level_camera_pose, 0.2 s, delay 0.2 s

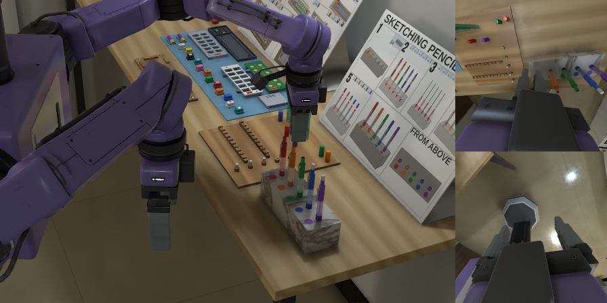R -80 707 865, 0 100 0, -2 0 -100, 94. L 156 811 1270, 0 100 5, 7 5 -100, 14. Base. Camera 953, 1 56 83, 100 -2 0
R480677466500600500498500400094 L539703567500600505507505400014 B500500500

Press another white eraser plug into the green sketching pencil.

L528717585500600509501509400014
